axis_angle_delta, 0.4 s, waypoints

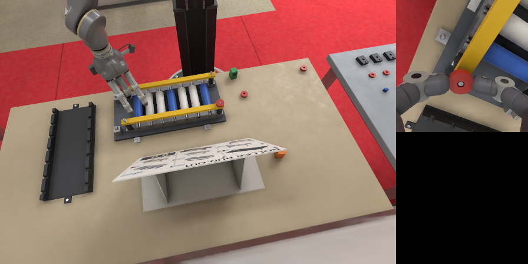R 440 -334 942, 2 2 -100, 87 50 3, 24, tips 0 -26 157, 30 119 161, 0 21 159, -30 120 161. Base. Camera 988 -84 1594, -44 2 -90, 11 99 -3

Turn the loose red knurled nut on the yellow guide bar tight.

position: 0.0 -0.1 0.0; rotation: 0.00 0.00 -1.00 54.0; gripper: 0.8; thumb: 0.0 0.7 -0.2; index: 0.0 -1.2 0.8; middle: 0.0 -1.0 -0.4; ring: 0.0 -1.3 0.8
base: 0.0 0.0 0.0
